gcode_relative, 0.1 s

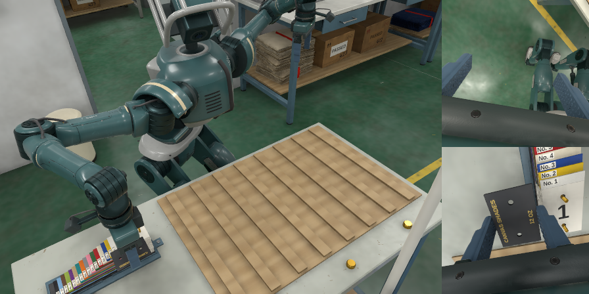R 189 -562 911, -1 -2 -100, -87 49 0, 55. L 273 359 1014, 1 1 -100, 1 -100 -1, 110. Base. Camera 615 -836 1570, -40 66 -63, 88 48 -6

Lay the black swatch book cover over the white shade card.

T1 G91 G1 X-2.6 Y3.2 Z-0.1 A0.0 B0.0 C0.0 S44.8
